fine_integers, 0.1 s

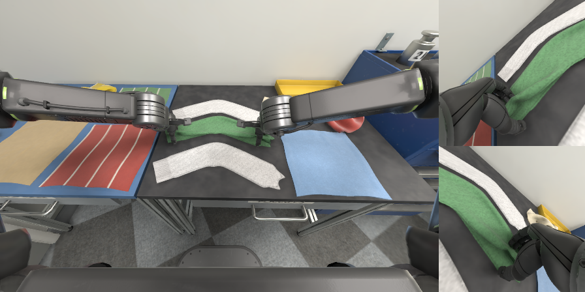R 483 -137 816, 0 0 -100, 98 -22 0, 44, tips 13 11 104, 18 67 106, 4 67 106, -10 68 102, -23 69 92. L 496 160 816, 0 0 -100, -99 -16 0, 44, tips 13 -11 105, 18 -67 105, 3 -67 105, -11 -68 102, -23 -70 92. Base. Head 0 50. Camera 129 0 1194, 64 0 -77, 0 -100 0
48312,-13732,81590,-24491,-19674,-49,4362,1256,1099,10434,1768,6711,10601,377,6731,10577,-1034,6784,10220,-2298,6941,9185,49567,15974,81554,23946,-20317,41,4366,1265,-1095,10466,1765,-6718,10539,346,-6724,10525,-1055,-6778,10197,-2288,-6991,9189,0,0,0,-13,8739

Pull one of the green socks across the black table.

48508,-13720,82523,-24469,-19658,-19,4428,1252,1007,10455,1768,6811,10501,398,6736,10608,-1008,6808,10250,-2335,6883,9217,49765,15982,82482,23933,-20304,21,4442,1264,-1099,10466,1765,-6816,10539,346,-6810,10525,-1033,-6751,10223,-2281,-6998,9186,-1,20,2,8,8739
